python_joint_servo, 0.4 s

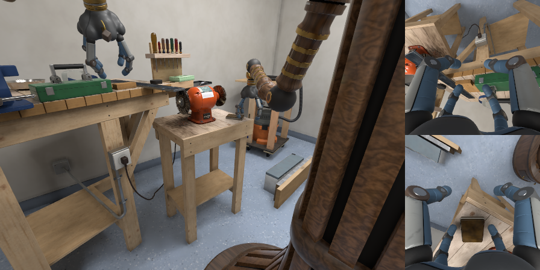R joints 21 16 20 95 -6 -110 -112, 531 -579 786, 0 0 -100, 35 94 0, 132, tips 0 -76 179, 77 0 179, 0 76 179, -77 -1 179. L joints 55 62 -79 127 58 -94 2, 646 162 1090, 37 -20 -91, -44 83 -36, 79, tips 0 50 179, 49 0 179, 0 -49 178, -50 0 179. Torso joints 411. Base. Camera -87 421 1123, 67 -64 -39, -69 -72 -1
right.servo_j([0.363, 0.284, 0.351, 1.651, -0.103, -1.917, -1.947])
right.gripper.move(0.132)
right.move_thumb(0.000, -0.076, 0.179)
right.move_index(0.077, 0.000, 0.179)
right.move_middle(0.000, 0.076, 0.179)
right.move_ring(-0.077, -0.001, 0.179)
left.servo_j([0.966, 1.087, -1.377, 2.219, 1.008, -1.642, 0.033])
left.gripper.move(0.079)
left.move_thumb(0.000, 0.050, 0.179)
left.move_index(0.049, 0.000, 0.179)
left.move_middle(0.000, -0.049, 0.178)
left.move_ring(-0.050, 0.000, 0.179)
torso.move(0.411)
base.move(0.000, 0.000, 0.000)

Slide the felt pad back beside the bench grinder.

right.servo_j([0.362, 0.271, 0.350, 1.626, -0.096, -1.880, -1.942])
right.gripper.move(0.115)
right.move_thumb(0.000, -0.065, 0.179)
right.move_index(0.067, 0.000, 0.179)
right.move_middle(0.000, 0.065, 0.179)
right.move_ring(-0.067, 0.000, 0.179)
